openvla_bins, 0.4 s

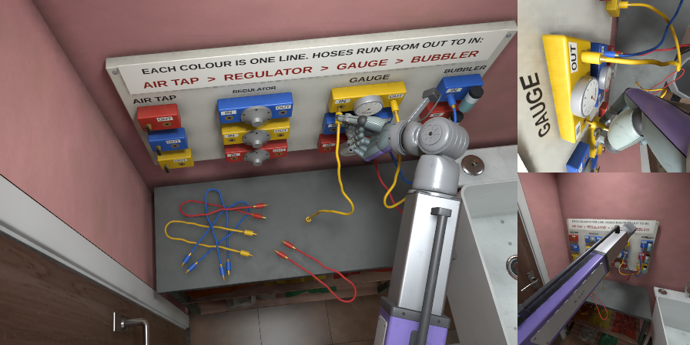R 177 -108 965, -86 -39 33, 18 37 91, 0, tips 16 38 122, 16 62 122, 7 32 70, -8 29 64, -17 31 56. Base. Camera 1277, 0 -40 -92

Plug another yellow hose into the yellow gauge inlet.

132 125 126 128 128 128 0 130 132 126 129 124 127 128 128 128 128 128 128 128 128 128 128 128 128
